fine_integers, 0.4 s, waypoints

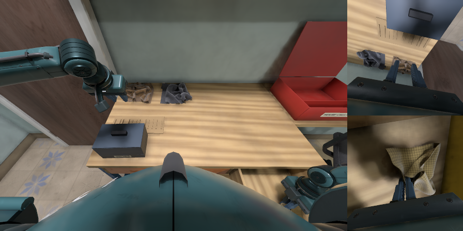R 160 -454 678, -28 13 -95, -96 -2 28, 5. L 464 204 988, 43 1 -90, -1 100 0, 32. Base. Head 0 49. Camera 107 0 1296, 66 0 -75, 0 -100 0
16007,-45424,67778,21262,-21143,-4471,543,46423,20406,98775,-127,26994,57,3194,0,0,0,-12,8512

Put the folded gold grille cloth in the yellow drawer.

16188,-45601,67726,21265,-21159,-4289,718,46431,20415,98744,-132,26996,67,3194,2,3,1,-2,8503
